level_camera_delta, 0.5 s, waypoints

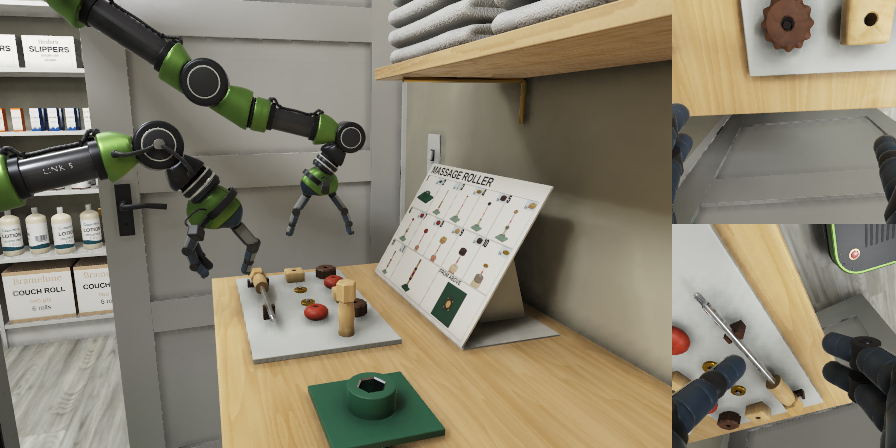R -197 254 807, 3 95 31, -100 0 9, 54, tips 0 -36 145, 12 35 147, -12 35 147. L -42 271 1156, 0 100 0, -99 0 -13, 126, tips 0 75 145, 12 -74 147, -12 -74 147. Base. Camera 378, 0 22 98, 100 1 0

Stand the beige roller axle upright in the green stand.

R499500500500500500501t500500500i500500500m500500500 L499499500500500500500 B507495531
